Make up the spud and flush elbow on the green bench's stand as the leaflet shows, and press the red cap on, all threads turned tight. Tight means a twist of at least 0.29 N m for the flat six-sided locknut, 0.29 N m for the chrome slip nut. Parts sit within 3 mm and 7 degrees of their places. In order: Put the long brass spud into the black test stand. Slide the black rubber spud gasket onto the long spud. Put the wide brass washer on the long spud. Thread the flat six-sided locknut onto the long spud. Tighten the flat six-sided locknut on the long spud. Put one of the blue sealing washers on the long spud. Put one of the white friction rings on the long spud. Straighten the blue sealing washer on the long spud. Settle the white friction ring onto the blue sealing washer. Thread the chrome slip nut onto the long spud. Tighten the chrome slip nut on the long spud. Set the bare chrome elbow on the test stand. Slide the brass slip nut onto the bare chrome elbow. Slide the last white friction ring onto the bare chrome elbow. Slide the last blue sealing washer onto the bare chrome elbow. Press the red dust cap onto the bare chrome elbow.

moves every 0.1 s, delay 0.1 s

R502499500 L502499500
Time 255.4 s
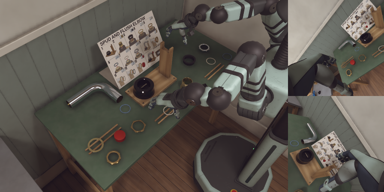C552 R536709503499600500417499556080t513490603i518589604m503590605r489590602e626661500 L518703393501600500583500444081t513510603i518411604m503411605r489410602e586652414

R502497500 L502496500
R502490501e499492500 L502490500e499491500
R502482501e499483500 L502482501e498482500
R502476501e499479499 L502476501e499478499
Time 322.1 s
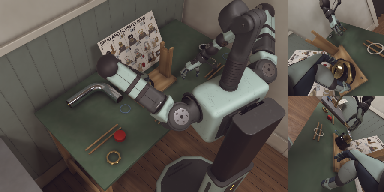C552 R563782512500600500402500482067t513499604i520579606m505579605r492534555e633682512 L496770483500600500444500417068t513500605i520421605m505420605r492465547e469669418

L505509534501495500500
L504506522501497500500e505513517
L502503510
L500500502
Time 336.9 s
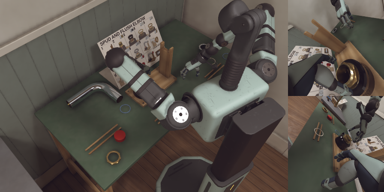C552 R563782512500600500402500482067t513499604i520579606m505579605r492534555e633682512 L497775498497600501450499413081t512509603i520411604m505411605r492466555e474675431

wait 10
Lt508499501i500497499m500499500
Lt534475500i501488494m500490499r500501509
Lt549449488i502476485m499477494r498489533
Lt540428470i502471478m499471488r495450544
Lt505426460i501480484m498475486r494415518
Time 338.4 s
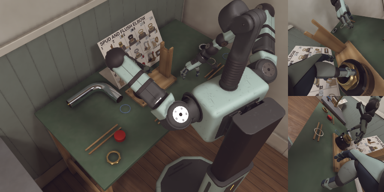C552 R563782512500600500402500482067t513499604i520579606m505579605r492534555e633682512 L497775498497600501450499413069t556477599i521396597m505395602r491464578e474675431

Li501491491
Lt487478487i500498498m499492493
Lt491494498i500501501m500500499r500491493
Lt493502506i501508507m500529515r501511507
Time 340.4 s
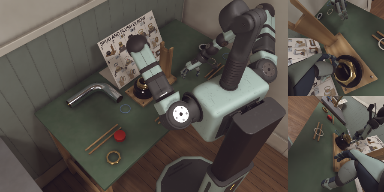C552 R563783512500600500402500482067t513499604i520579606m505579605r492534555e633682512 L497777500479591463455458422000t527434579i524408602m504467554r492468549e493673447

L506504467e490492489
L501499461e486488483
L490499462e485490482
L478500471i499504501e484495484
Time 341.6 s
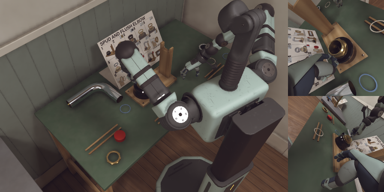C552 R562782512500600500402500482067t513499604i520579606m505579605r492534555e633682512 L479778494479590463455457422000t527434579i521414604m504467554r492468549e484675442

L530500519i501495498
L536500505i502494498
L537499492i504494498
L530500478
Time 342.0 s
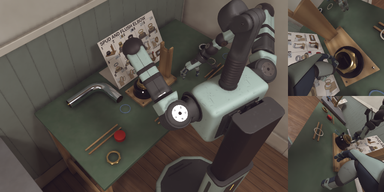C552 R563783512500600500402500482067t513499604i520579606m505579605r492534555e633682512 L492778499479591463455458421000t527434579i520403600m504467554r492468549e490674446

L520500469i504500501
L506500465i504504502
L493500466i504505503
L481501471i503504502
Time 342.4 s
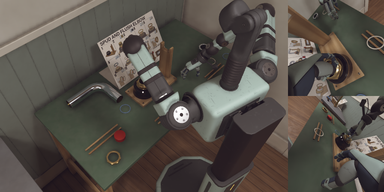C552 R563782512500600500402500482067t513499604i520579606m505579605r492534555e633682512 L497778487479591463455458422000t527434579i526401599m504467554r492468549e489670442

L472501479i500505502
L468500492i499505502
L466500505i497504502
L472500518i496502501
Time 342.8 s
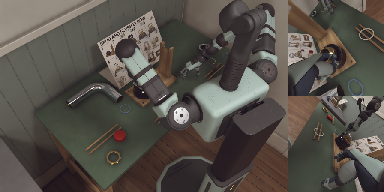C552 R563782512500600500402500482067t513499604i520579606m505579605r492534555e633682512 L484779481479590463454457422000t527434579i529409603m504467554r492468549e482669436

L480499528i496500500
L494499533i496500500
L508500533i498497498
L520499527i498494498
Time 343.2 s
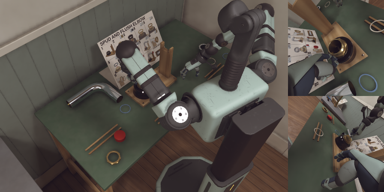C552 R562783512500600500402500482067t513499604i520579606m505579605r492534555e633682512 L479779492479590463455457422000t527434579i523415604m504467554r492468549e483674440

L530499519
L536500506i501495498e510502508
L537500492i504495498
L530500479
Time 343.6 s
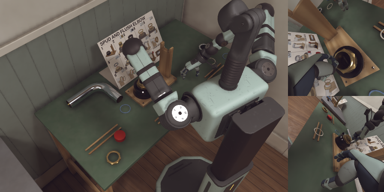C552 R563783512500600500402500482067t513499604i520579606m505579605r492534555e633682512 L490779499479591463455458421000t527434579i519405601m504467554r492468549e489676446

L521500470i504500500
L507500466i504501501
L494500466i504503501
L491500475i503505502
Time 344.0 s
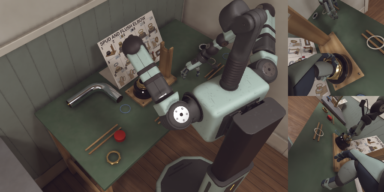C552 R563782512500600500402500482067t513499604i520579606m505579605r492534555e633682512 L497779486479591463455458422000t527434579i526401599m504467554r492468549e487670441

hold
L499500497i499505502
Li499505502
Li498505502
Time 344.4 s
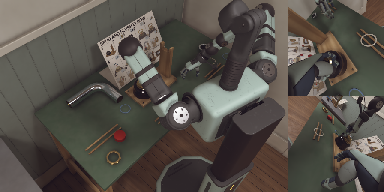C552 R563782512500600500402500482067t513499604i520579606m505579605r492534555e633682512 L495779483479591463454458422000t527434579i528405600m504467554r492468549e486669439

L490499495i498505502
L476499490i498505502
L468500494i497502501
L468500504i498498500
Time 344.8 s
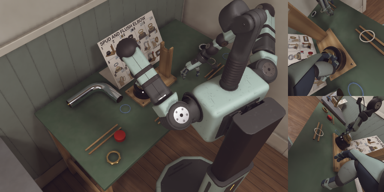C552 R563782512500600500402500482067t513499604i520579606m505579605r492534555e633682512 L489779481479590463455457422000t527434579i526412603m504467554r492468549e484669437

L473500517
L482500527
L495500532i498495499
L508500533i499493497
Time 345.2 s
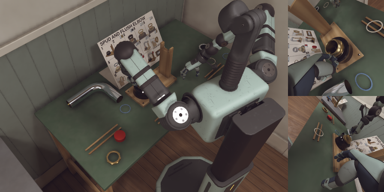C552 R562782512500600500402500482067t513499604i520579606m505579605r492534555e633682512 L478779490479590463455457422000t527434579i523413604m504467554r492468549e483674440

L521499527i500492497
L531499518
L536499505i502494497
L536500492
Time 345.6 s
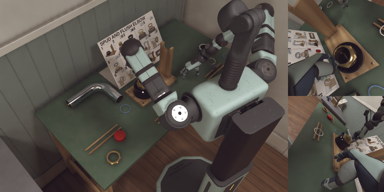C552 R562783512500600500402500482067t513499604i520579606m505579605r492534555e633682512 L486779499479590463455457421000t527434579i520405601m504467554r492468549e488677445

L530500480i503500500
L521500470i503503502e495490491
L507500465i503506503e489491486
L494500465i503507503
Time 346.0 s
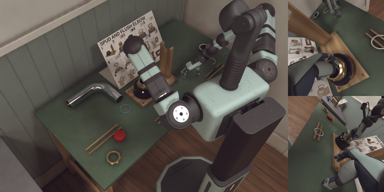C552 R563783512500600500402500482067t513499604i520579606m505579605r492534555e633682512 L498779489479591463455458422000t527434579i524400599m504467554r492468549e488671442

L481500472i502509503
L472500480i500507503
L467500492i499504502
L467500504i499504502
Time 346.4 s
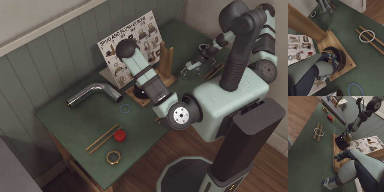C552 R563782512500600500402500482067t513499604i520579606m505579605r492534555e633682512 L487780480479591463454458422000t527434579i528409602m504467554r492468549e482670436

L473500517i497501501
L481500528i496499500
L494499532i496498500
L507499533
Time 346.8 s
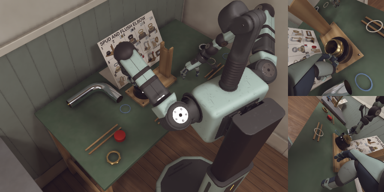C552 R562782512500600500402500482067t513499604i520579606m505579605r492534555e633682512 L478780490479590463455457422000t527434579i524414604m504467554r492468549e483675440

L520500527i499496499
L531500519i501494498
L537499505i502493497
L540499492i505494498
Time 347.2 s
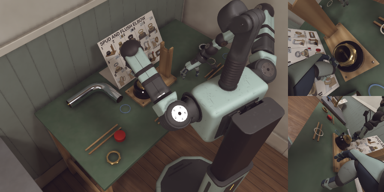C552 R562783512500600500402500482067t513499604i520579606m505579605r492534555e633682512 L488780500479591463456458421000t527434579i517408602m504467554r492468549e489677446

L534500478i507497498
L525500469i506500500
L514500466i504501500
L505500469i503504501e490492488
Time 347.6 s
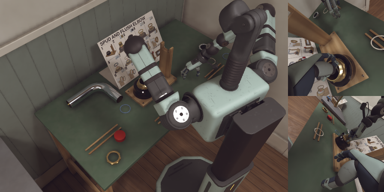C552 R563782512500600500402500482067t513499604i520579606m505579605r492534555e633682512 L499780489478591463455458422000t527434579i525403600m504467554r492468549e489671443

L501493479i501504502
L500484491i499503502
L500478500501496500500
L500476504504491500500
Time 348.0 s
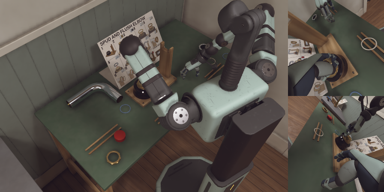C552 R563782512500600500402500482067t513499604i520579606m505579605r492534555e633682512 L499774484480591464456458420000t527434579i525407602m504467554r492468549e487666438

L498485508509482499500
L496497513513473499500
L495505515515468499500
L495506516517465499500
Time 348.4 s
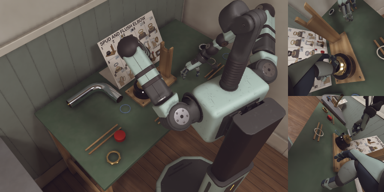C552 R563782512500600500402500482067t513499604i520579606m505579605r492534555e633682512 L498771489490596472483471406000t527434579i525408602m504467554r492468549e485664435

L497506516517466499500
L498506515516467500500
L498505512513474500500
L499503508509483500500
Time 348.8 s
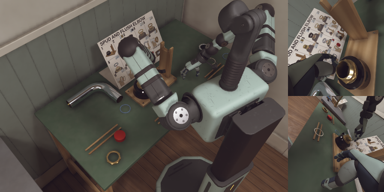C552 R563782512500600500402500482067t513499604i520579606m505579605r492534555e633682512 L497774497500600493531494405000t527434579i525408602m504467554r492468549e486668438

L499501503505490500500
L500500500
hold
hold
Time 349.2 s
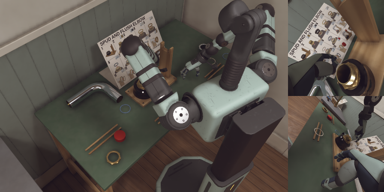C552 R563782512500600500402500482067t513499604i520579606m505579605r492534555e633682512 L497775499500600500543500410000t527434579i525408602m504467554r492468549e488670441

hold
Lt500503504i499500500m500500502
Lt499518517i498501501m500502512
Lt494541526i497502502m500486539r500499502
Lt490562521i496503502m500463548r500499504
Lt489553510m501445536
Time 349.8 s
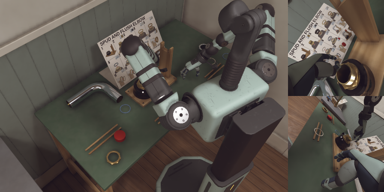C552 R563782512500600500402500482067t513499604i520579606m505579605r492534555e633682512 L497775499500600500543500409011t525460601i522409603m504464581r492468550e488670441

Lt490539499m501455514r500499504
Lt494520496m501475501
hold
hold
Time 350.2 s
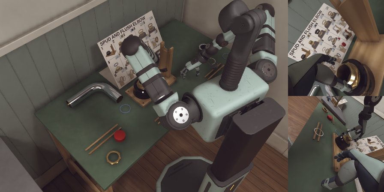C552 R563782512500600500402500482067t513499604i520579606m505579605r492534555e633682512 L497775499500600500542500409081t513508604i520411604m505412606r492467555e488670441

Lt507497501i500497499m500498500
Lt533476500i501487494m500490498r500501508
Lt549450488i502479488m499482496r498489533
Lt540430470i502476483m498467485r495451544
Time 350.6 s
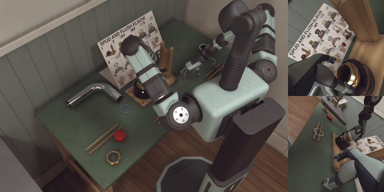C552 R563782512500600500402500482067t513499604i520579606m505579605r492534555e633682512 L497775499500600500543500409081t524504605i520407603m505408605r492467557e488670441

Lt505426460i502480483r494415519
Lt487449470i501487487m499482486
Lt487476484i500495494m500492492
Lt491492496i500501501m500499498
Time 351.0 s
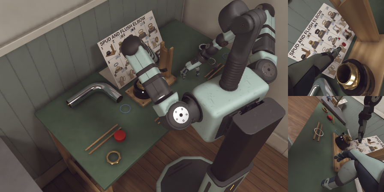C552 R563782512500600500402500482067t513499604i520579606m505579605r492534555e633682512 L497775499500600500542500409030t555419566i522380582m504374589r486388590e488670441

Lt494502505i501507508m500529517r501511507
Lt490509512i502514512m500575511r503554513
Lt484515514i502521516m501588474r505582485
Lt481514510m501560450r505568458
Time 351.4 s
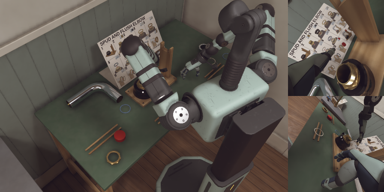C552 R563782512500600500402500482067t513499604i520579606m505579605r492534555e633682512 L497775499500600500543500409001t545421573i524390592m503426605r488419601e488670441

Lt486509504i501511506m501522460r503532454
Lt492504501i500507503m500502485r501505475
Lt498502500m500500494
Lt500502501i499503501r500499495
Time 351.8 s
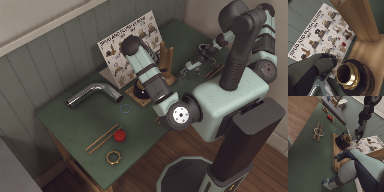C552 R563782512500600500402500482067t513499604i520579606m505579605r492534555e633682512 L497775499500600500543500409000t528432579i525405601m505467558r492470555e488670441

L499498499497500498500t500502500r500499496
L497496499491500496500t500502500
L496493500485500493500
L495492501480500490500
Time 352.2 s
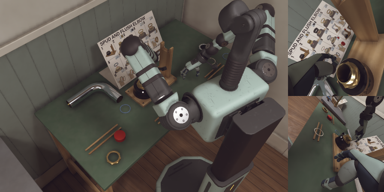C552 R563782512500600500402500482067t513499604i520579606m505579605r492534555e633682512 L496774499503600493542493410000t528434579i524408602m505467554r492468550e488669441

L497497501479500490500
L500506500482500492500
L502512499488500495500
L504514499
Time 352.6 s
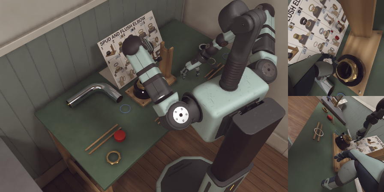C552 R563782512500600500402500482067t513499604i520579606m505579605r492534555e633682512 L496774498516592466539462416000t528435579i524408602m505467554r492468549e489671443

L515510495e501509506
L529504490
L532500481
L525499473
